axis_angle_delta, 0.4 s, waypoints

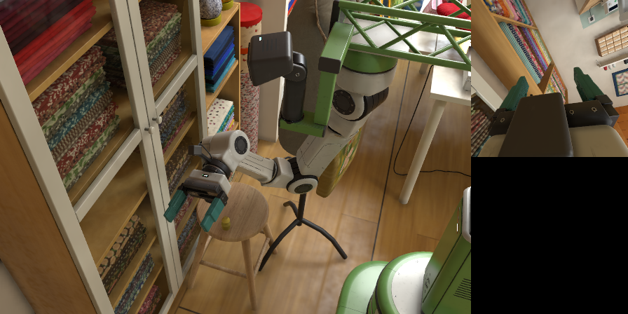R 617 379 1083, 10 98 -17, -95 15 28, 94. Camera 287 951 1929, 25 -66 -71, -94 -34 -1

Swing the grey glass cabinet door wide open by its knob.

position: 3.8 -1.3 -3.7; rotation: 0.44 0.11 -0.89 26.2
